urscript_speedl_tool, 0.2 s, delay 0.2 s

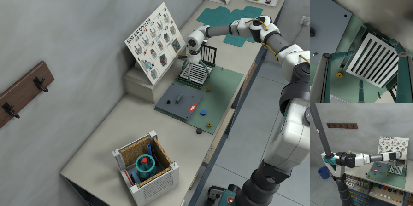R 158 1177 1153, -1 100 -2, 51 2 86, 149, tips 0 -32 200, 92 52 197, -91 52 197. Base. Camera 1217, -5 78 63, 100 7 0

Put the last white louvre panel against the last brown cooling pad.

speedl(in_tool([-0.002, 0.000, 0.000, 0.00, 0.00, 0.00]), a=5)
rq_move(62)
set_thumb([0.000, 0.005, -0.001])
set_index([0.000, 0.000, 0.000])
set_middle([0.000, 0.000, 0.000])
set_base([0.000, 0.000, 0.00])
